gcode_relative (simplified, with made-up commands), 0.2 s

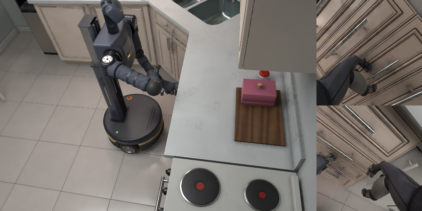R 405 -71 692, 7 0 -100, 100 1 7, 44, tips 15 17 125, 24 76 126, 6 76 125, -10 40 66, -22 40 59. L 478 114 498, 71 0 -70, -70 -1 -71, 45, tips 15 -15 124, 23 -77 125, 6 -75 125, -10 -41 64, -21 -39 58. Base. Camera 765 -1379 2196, -22 60 -77, 97 21 -11

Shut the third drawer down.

T1 G91 G1 X0.0 Y0.0 Z0.0 A0.0 B0.0 C0.0 S43.8
T2 G91 G1 X-5.4 Y0.0 Z5.3 A0.0 B0.0 C0.0 S47.1
T2 M100 (index) 0.3 1.0 -0.1
T2 M100 (middle) 0.4 -2.1 -0.6
